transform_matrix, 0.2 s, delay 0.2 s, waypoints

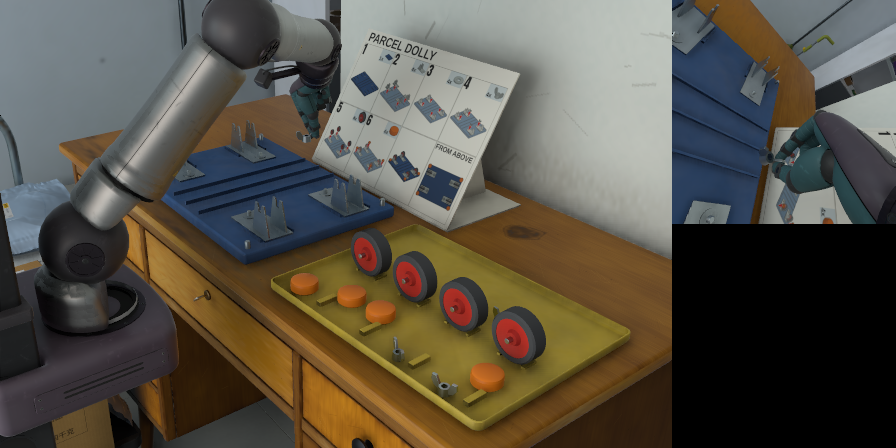R 605 234 127, 25 -3 -97, 25 97 4, 0, tips 16 40 124, 17 54 125, 7 45 62, -10 43 56, -22 42 51. Base. Camera -258 -977 661, 54 71 -44, 80 -60 0
matrix: -0.935 0.250 0.251 0.605 0.251 0.967 -0.029 0.234 -0.250 0.036 -0.968 0.127; gripper: 0.000; thumb: 0.016 0.040 0.124; index: 0.017 0.054 0.125; middle: 0.007 0.045 0.062; ring: -0.010 0.043 0.056; little: -0.022 0.042 0.051
base: 0.000 0.000 0.000

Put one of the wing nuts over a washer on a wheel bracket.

matrix: -0.968 -0.056 0.246 0.600 -0.041 0.997 0.066 0.352 -0.249 0.053 -0.967 0.108; thumb: 0.017 0.048 0.121; index: 0.018 0.046 0.122; middle: 0.007 0.044 0.064; ring: -0.011 0.043 0.056; little: -0.021 0.041 0.051
base: 0.001 0.000 0.000
